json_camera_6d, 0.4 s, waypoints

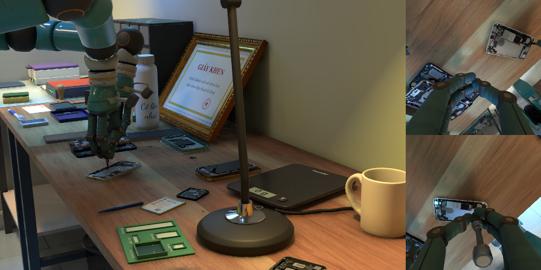R -207 34 1227, 3 97 25, -38 24 -89, 4, tips 0 -10 145, 12 9 146, -12 13 145. L -223 -1 1384, -18 98 1, -34 -5 -94, 0, tips 0 6 145, 12 -4 146, -12 -3 146. Base. Camera 391, -2 -97 -25
{"right": {"position": [-0.207, 0.034, 1.227], "rotation": [0.924, 0.068, -0.376, -0.381, 0.242, -0.893], "gripper": 0.004, "thumb": [0.000, -0.010, 0.145], "index": [0.012, 0.009, 0.146], "middle": [-0.012, 0.013, 0.145]}, "left": {"position": [-0.223, -0.001, 1.384], "rotation": [0.922, 0.174, -0.345, -0.341, -0.052, -0.939], "gripper": 0.000, "thumb": [0.000, 0.006, 0.145], "index": [0.012, -0.004, 0.146], "middle": [-0.012, -0.003, 0.146]}, "base": [0.000, 0.000, 0.000]}

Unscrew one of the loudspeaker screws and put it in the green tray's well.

{"right": {"position": [-0.207, 0.034, 1.223], "rotation": [0.382, 0.214, -0.899, -0.924, 0.121, -0.364], "gripper": 0.000, "thumb": [0.000, 0.008, 0.136], "index": [0.012, 0.001, 0.143], "middle": [-0.012, -0.007, 0.137]}, "left": {"position": [-0.223, 0.000, 1.384], "rotation": [0.922, 0.174, -0.345, -0.341, -0.052, -0.939], "gripper": 0.000, "thumb": [0.000, 0.004, 0.144], "index": [0.012, -0.002, 0.145], "middle": [-0.012, -0.002, 0.146]}, "base": [0.000, 0.000, 0.000]}
